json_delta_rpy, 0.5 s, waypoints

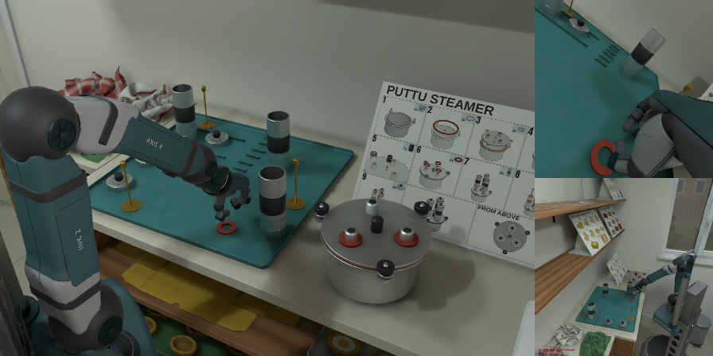R 404 233 34, -1 8 -100, 90 44 2, 7, tips 17 31 107, 18 63 107, 7 43 74. Base. Camera 60 -690 781, 35 75 -56, 90 -43 -2

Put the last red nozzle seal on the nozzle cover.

{"arm": {"position": {"x": -8.5, "y": -4.1, "z": -0.1}, "rotation": {"roll": -2.1, "pitch": -0.7, "yaw": 3.3}, "grip": 0.31, "thumb": {"thumb_x": -3.0, "thumb_y": -14.9, "thumb_z": 1.0}, "index": {"index_x": -2.0, "index_y": 15.1, "index_z": 0.0}, "middle": {"middle_x": 0.0, "middle_y": 0.1, "middle_z": -0.3}}}
